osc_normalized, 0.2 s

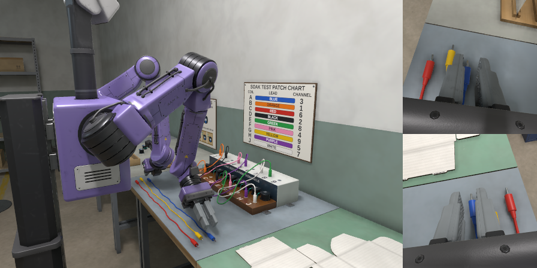R 330 -238 48, 2 -82 -58, -100 -3 0, 19. L 312 289 48, -3 81 -58, 100 4 0, 19. Base. Camera -32 -890 462, 45 87 -20, 89 -46 -1

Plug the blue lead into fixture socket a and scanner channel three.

[0.002, -0.005, -0.086, 0.000, -0.001, 0.016, 0.59, -0.005, -0.006, -0.080, 0.000, 0.000, 0.000, 0.60, 0.000, 0.000, 0.000]
